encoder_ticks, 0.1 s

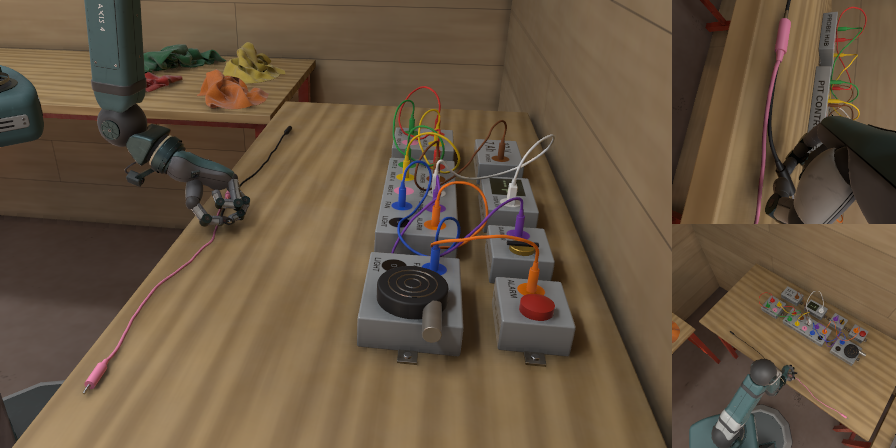R joints 51 45 140 -62 -60, 324 -366 14, -10 -71 -69, 99 -14 0, 0, tips 18 36 105, 18 58 107, 7 45 63. Torso joints 681. Base. Camera -84 -1176 481, 55 70 -46, 79 -61 0
2633,2565,3638,1348,1367,0,18,36,105,18,58,107,7,45,63,681,0,0,2048

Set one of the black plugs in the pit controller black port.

2634,2527,3652,1372,1367,0,18,39,104,18,55,106,7,45,63,681,0,0,2048
